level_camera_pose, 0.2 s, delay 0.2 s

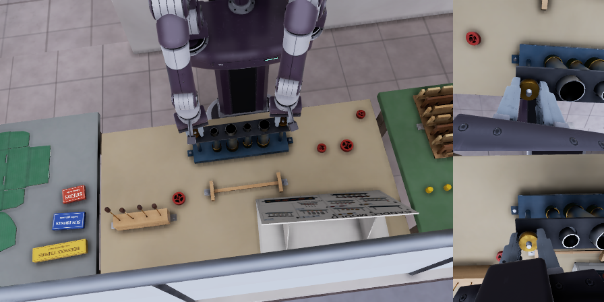R -168 1203 596, 0 100 0, 96 -1 28, 27. L 120 1203 632, 0 100 1, -100 0 1, 27. Base. Camera 2162, -5 91 40, 100 5 0
R458801399500600500596499528027 L530801408500600501400500501027 B500500500

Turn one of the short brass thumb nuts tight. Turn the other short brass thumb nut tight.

R458801399500600501596499528040 L530801408501600500400501501040
